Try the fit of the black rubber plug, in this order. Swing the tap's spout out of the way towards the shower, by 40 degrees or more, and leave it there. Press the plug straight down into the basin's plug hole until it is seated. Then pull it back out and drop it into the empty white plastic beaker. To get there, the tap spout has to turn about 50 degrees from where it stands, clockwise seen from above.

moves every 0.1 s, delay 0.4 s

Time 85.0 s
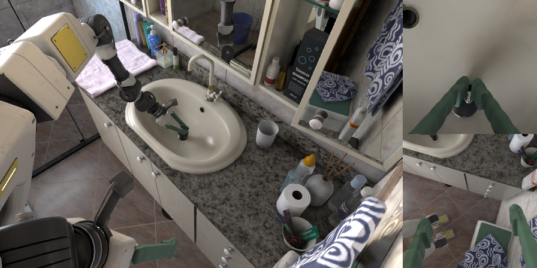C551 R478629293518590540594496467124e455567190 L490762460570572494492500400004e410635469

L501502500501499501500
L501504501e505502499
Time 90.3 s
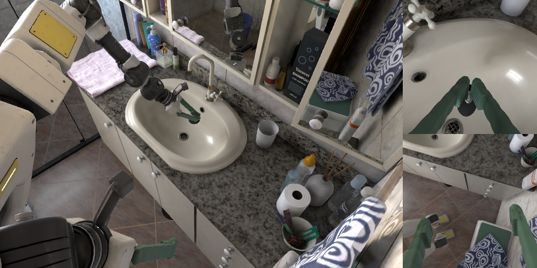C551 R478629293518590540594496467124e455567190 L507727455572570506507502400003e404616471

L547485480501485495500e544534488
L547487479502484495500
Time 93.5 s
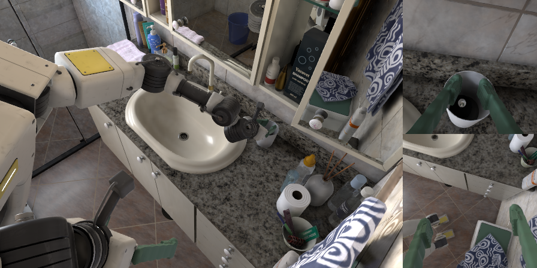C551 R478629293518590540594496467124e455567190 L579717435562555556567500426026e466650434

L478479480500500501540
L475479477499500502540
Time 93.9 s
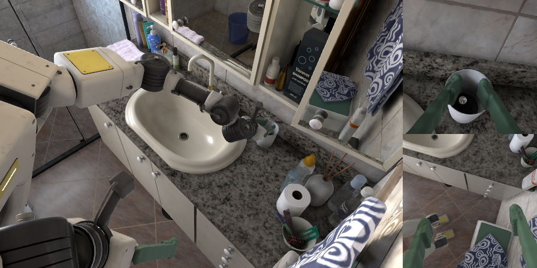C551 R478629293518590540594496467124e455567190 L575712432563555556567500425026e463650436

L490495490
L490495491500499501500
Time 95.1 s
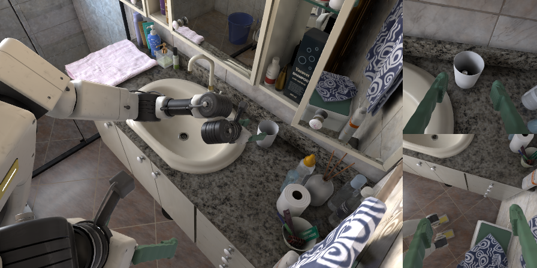C551 R478629293518590540594496467124e455567190 L557699415560559553566500425070e456683415

Le499501499
hold
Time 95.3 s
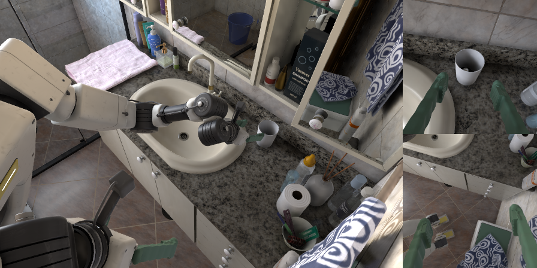C551 R478629293518590540594496467124e455567190 L554698413560559553566500425070e454688411

hold
hold
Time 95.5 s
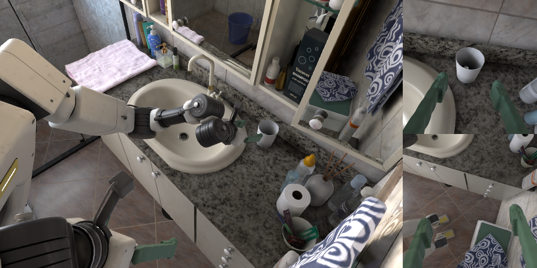C551 R478629293518590540594496467124e455567190 L553697412560560553567500426070e453689409

hold
hold
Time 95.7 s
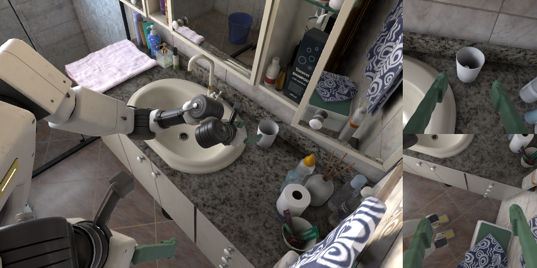C551 R478629293518590540594496467124e455567190 L553697412560559554567500426070e453689409

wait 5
L500500500500500501500
hold
hold
hold
hold
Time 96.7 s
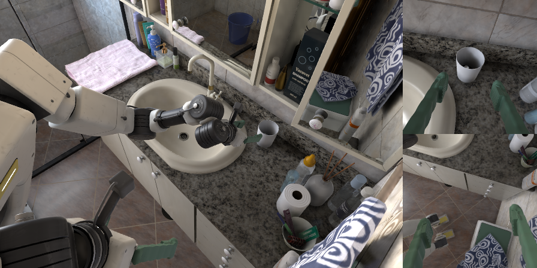C551 R478629293518590540594496467124e455567190 L553697412560559554567500426070e453689409

hold
hold
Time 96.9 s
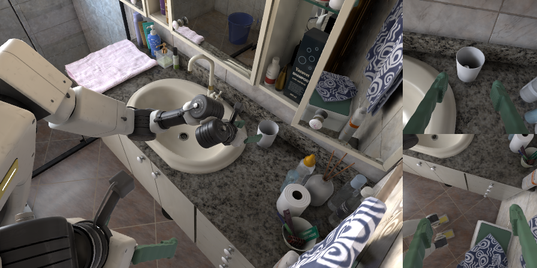C551 R478629293518590540594496467124e455567190 L553697411559560554567500426070e453689408

hold
hold
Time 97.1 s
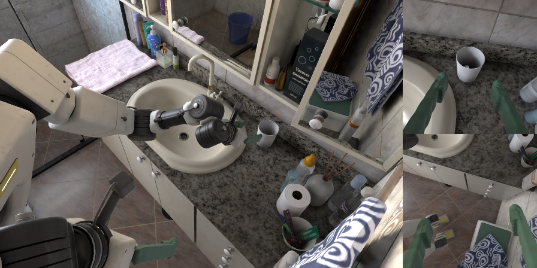C551 R478629293518590540594496467124e455567190 L553697411559560554567500426070e453689408

done
